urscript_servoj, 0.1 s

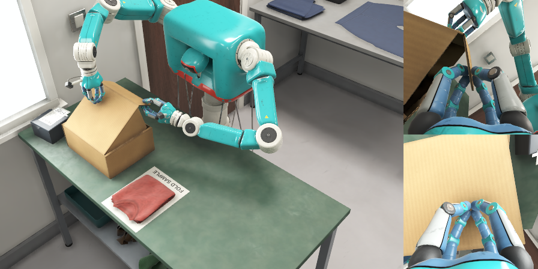R joints 113 29 -104 60 -55 80 6, 556 -88 223, 0 -1 -100, -76 -64 1, 5, tips 0 -9 123, 9 0 124, 0 9 124, -9 0 123. L joints 33 52 -51 120 -152 -11 39, 422 58 214, 36 -91 21, 8 25 96, 7, tips 0 10 123, 11 0 123, 0 -10 122, -11 0 124. Torso joints 416. Base. Camera 1192 1290 1257, -50 -58 -64, -74 67 -3
servoj([1.9773, 0.5053, -1.8239, 1.0483, -0.9674, 1.4000, 0.1007]) # right
rq_move(246) # right
set_thumb([0.000, -0.009, 0.123]) # right
set_index([0.009, 0.000, 0.124]) # right
set_middle([0.000, 0.009, 0.124]) # right
set_ring([-0.009, 0.000, 0.123]) # right
servoj([0.5726, 0.9099, -0.8821, 2.0938, -2.6583, -0.1933, 0.6746]) # left
rq_move(242) # left
set_thumb([0.000, 0.010, 0.123]) # left
set_index([0.011, 0.000, 0.123]) # left
set_middle([0.000, -0.010, 0.122]) # left
set_ring([-0.011, 0.000, 0.124]) # left
set_torso([0.416])
set_base([0.000, 0.000, 0.0000])

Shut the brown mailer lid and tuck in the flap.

servoj([1.9748, 0.5039, -1.8244, 1.0475, -0.9682, 1.3983, 0.1003]) # right
rq_move(247) # right
set_thumb([0.000, -0.008, 0.123]) # right
set_index([0.009, 0.000, 0.123]) # right
servoj([0.5721, 0.9307, -0.8909, 2.1169, -2.5455, -0.1799, 0.6159]) # left
rq_move(192) # left
set_thumb([0.000, 0.025, 0.123]) # left
set_index([0.027, 0.000, 0.123]) # left
set_middle([0.000, -0.025, 0.123]) # left
set_ring([-0.027, 0.000, 0.123]) # left
set_torso([0.417])
